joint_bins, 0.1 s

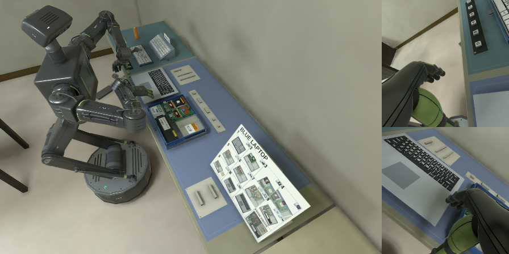R joints 84 27 -100 135 38 -75 94, 333 28 877, -4 16 -99, 90 43 3, 96, tips 16 -12 123, 21 106 124, 4 107 125, -12 107 122, -28 105 102. L joints 108 64 -124 141 -84 107 23, 225 324 876, -1 -1 -100, 61 -79 0, 96, tips 15 13 123, 21 -106 124, 4 -106 126, -12 -107 122, -28 -104 102. Torso joints 367. Base. Camera 461 -955 1737, 11 63 -77, 98 -19 -2

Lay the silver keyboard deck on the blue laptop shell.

130 121 134 127 137 114 139 255 128 128 128 128 128 128 128 128 128 128 128 128 128 128 128 135 134 133 130 129 132 119 255 128 128 128 128 128 128 128 128 128 128 128 128 128 128 128 128 128 128 128
